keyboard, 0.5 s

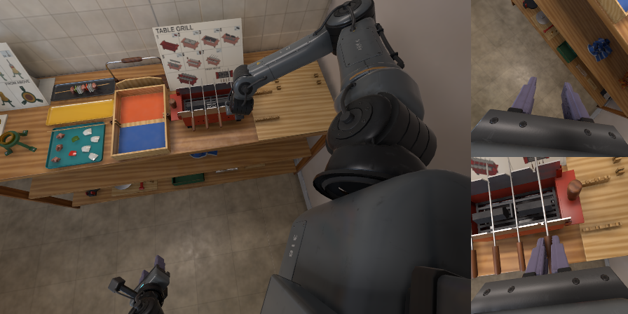R 2 741 507, -8 87 49, 99 0 16, 13. L -258 722 -90, -32 87 39, 66 -9 75, 46. Base. Head -69 69. Camera 933, 0 93 36, 100 0 0

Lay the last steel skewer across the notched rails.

R> a13 f20 s1 x13
